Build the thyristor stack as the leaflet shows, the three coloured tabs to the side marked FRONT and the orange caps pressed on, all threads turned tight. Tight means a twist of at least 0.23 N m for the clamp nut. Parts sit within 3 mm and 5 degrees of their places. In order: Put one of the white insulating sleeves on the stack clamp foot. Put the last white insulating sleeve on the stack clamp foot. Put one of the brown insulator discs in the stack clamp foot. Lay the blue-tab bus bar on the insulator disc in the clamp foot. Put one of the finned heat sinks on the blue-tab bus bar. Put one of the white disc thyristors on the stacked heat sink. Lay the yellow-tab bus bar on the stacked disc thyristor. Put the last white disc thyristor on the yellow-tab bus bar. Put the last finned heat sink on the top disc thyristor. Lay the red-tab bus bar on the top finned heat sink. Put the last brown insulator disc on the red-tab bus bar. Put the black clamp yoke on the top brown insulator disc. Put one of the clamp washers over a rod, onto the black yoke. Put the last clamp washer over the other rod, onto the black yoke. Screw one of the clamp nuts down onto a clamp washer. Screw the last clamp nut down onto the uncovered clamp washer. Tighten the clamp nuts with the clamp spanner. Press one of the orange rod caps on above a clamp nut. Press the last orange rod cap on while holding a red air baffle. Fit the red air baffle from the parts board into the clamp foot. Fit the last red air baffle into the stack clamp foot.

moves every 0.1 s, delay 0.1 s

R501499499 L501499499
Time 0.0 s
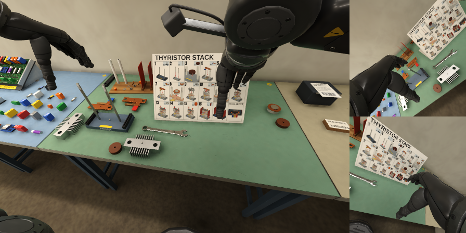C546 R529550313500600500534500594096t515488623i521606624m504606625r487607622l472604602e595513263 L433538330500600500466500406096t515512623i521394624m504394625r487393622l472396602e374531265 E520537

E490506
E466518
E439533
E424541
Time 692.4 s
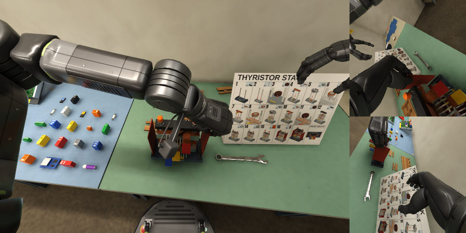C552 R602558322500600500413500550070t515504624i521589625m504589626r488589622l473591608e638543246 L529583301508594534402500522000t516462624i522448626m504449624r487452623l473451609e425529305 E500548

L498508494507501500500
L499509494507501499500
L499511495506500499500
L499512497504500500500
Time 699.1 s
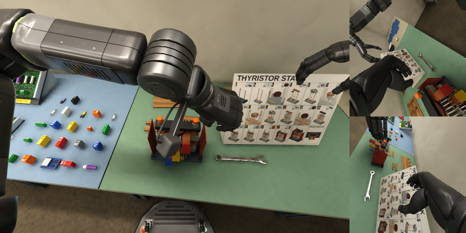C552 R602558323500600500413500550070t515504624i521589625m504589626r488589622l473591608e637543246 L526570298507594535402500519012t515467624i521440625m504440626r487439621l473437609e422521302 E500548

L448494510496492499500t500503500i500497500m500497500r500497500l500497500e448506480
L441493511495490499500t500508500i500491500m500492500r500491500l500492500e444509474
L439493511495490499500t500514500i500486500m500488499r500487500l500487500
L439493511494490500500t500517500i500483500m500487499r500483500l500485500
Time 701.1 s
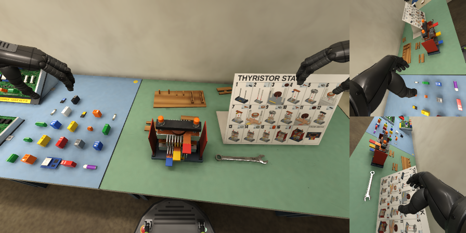C552 R603558323500600500413500550070t515504624i521589625m504589626r488589622l473591608e638543246 L416560320500600505409502458070t515496624i521411625m504411625r487410621l472409608e367543246 E500548

L464496507497494500500
L476497505498496500500
L484498503
L492498502499498501500
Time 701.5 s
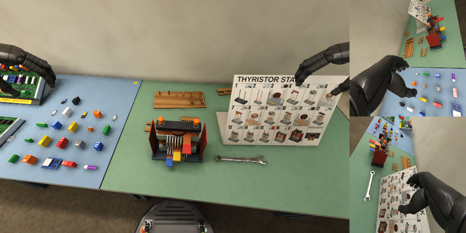C552 R603559323500600500413500550070t515504624i521589625m504589626r488589622l473591608e638544246 L402559323501600501413501451070t515496624i521411625m504411625r487410621l472409608e367543245 E500548

L497499501
hold
hold
hold
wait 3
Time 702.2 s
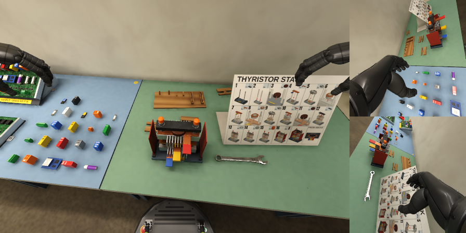C552 R603559323500600500413500550070t515504624i521589625m504589626r488589622l473591608e638543246 L402559323500600500414500450070t515496624i521411625m504411625r487410621l472409608e367543246 E500548

hold
L501499500
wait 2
L500500500
hold
L500500500
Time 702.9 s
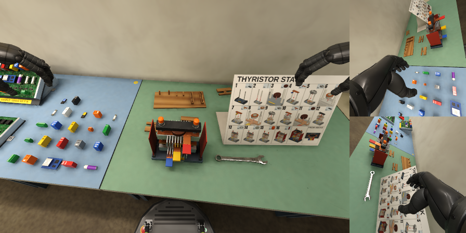C552 R603559323500600500413500550070t515504624i521589625m504589626r488589622l473591608e638543246 L402559323500600500414500450070t515496624i521411625m504411625r487410621l472409608e367543246 E500548

hold
hold
hold
hold
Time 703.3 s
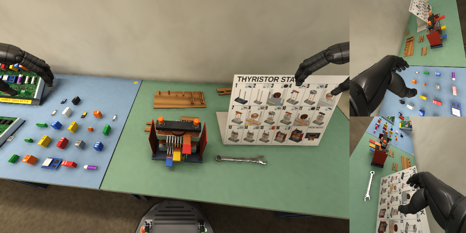C552 R603559323500600500413500550070t515504624i521589625m504589626r488589622l473591608e638543246 L402559323500600500414500450070t515496624i521411625m504411625r487410621l472409608e367543246 E500548

done
